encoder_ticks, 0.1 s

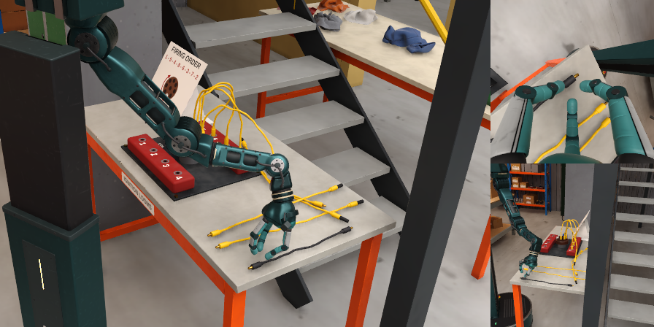R joints 64 36 47 -31 -67 -156, 203 -455 916, -39 21 -90, 0 98 22, 29, tips 0 -23 152, 20 12 152, -19 11 152. Torso joints 827. Base. Camera -1005 -1016 1952, 77 40 -50, 49 -87 6
2774,2455,2585,1692,1283,274,29,0,-23,152,20,12,152,-19,11,152,827,0,0,2048

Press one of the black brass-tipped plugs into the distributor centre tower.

2779,2462,2520,1679,1334,288,29,0,-23,153,20,12,152,-20,12,152,827,0,0,2048
